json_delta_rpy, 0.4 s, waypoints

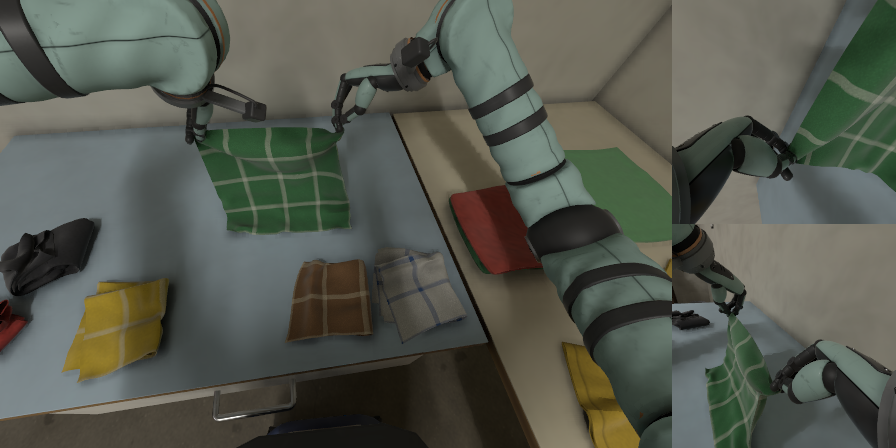R 603 -52 297, -32 44 -84, 81 58 0, 0, tips 13 48 98, 17 36 101, 5 44 104. L 592 167 296, -4 37 -93, -100 -10 1, 0, tips 17 -43 102, 17 -49 106, 4 -29 100. Base. Head -5 38. Camera 228 -7 566, 57 -7 -82, -8 -100 3

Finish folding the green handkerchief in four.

{"right": {"position": {"x": 55.1, "y": 3.5, "z": -63.8}, "rotation": {"roll": 0.8, "pitch": -1.5, "yaw": -0.2}, "thumb": {"thumb_x": 3.7, "thumb_y": 14.1, "thumb_z": -9.8}, "index": {"index_x": -1.4, "index_y": -9.8, "index_z": -5.7}, "middle": {"middle_x": -0.8, "middle_y": -8.9, "middle_z": -4.6}}, "left": {"position": {"x": 54.8, "y": 2.9, "z": -64.6}, "rotation": {"roll": 0.3, "pitch": -2.5, "yaw": -0.4}, "grip": 0.01, "thumb": {"thumb_x": -0.1, "thumb_y": -22.5, "thumb_z": -14.6}, "index": {"index_x": -1.2, "index_y": 23.9, "index_z": -11.9}, "middle": {"middle_x": 0.0, "middle_y": -0.1, "middle_z": 0.1}}, "base": {"forward": -0.1, "left": -0.1, "turn_left": 0.0}}
